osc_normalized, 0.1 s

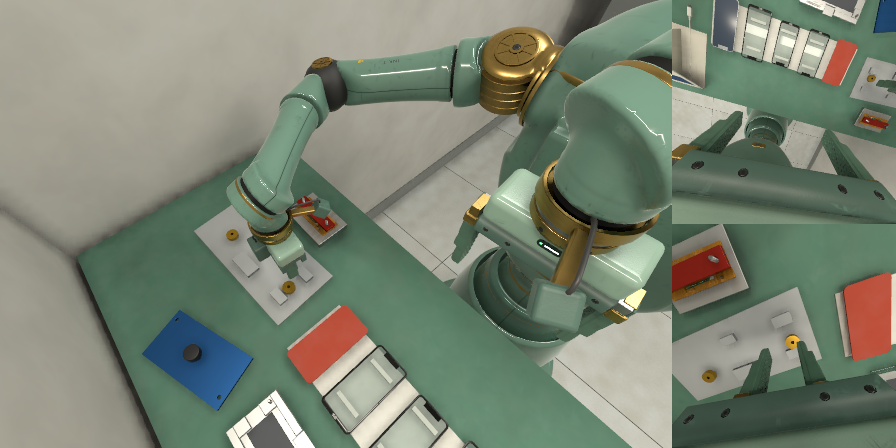R 504 -368 84, -1 0 -100, 16 99 0, 36. L 409 -51 326, 0 0 -100, 0 -100 0, 110. Base. Camera 629 -62 657, -37 -44 -82, -72 69 -5

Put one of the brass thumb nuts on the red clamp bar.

[0.015, 0.007, -0.049, 0.004, -0.005, 0.040, 0.34, 0.000, 0.000, 0.000, 0.000, 0.000, 0.000, -1.00, 0.000, 0.000, 0.000]
